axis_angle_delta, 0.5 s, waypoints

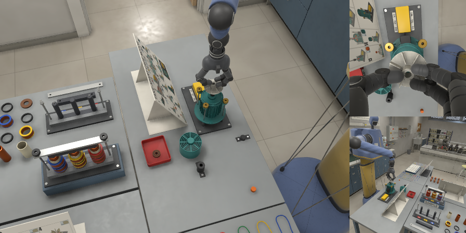R 631 -345 258, -3 1 -100, -99 16 3, 11, tips 0 -18 159, 15 15 160, -15 15 160. Base. Camera 1033 484 1357, -15 -54 -83, -96 27 0

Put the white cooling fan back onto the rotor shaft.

position: -0.1 0.1 -0.9; gripper: 0.0; thumb: 0.0 0.4 -0.2; index: 0.0 -0.3 -0.2; middle: 0.0 -0.4 -0.2
base: 0.0 0.0 0.0
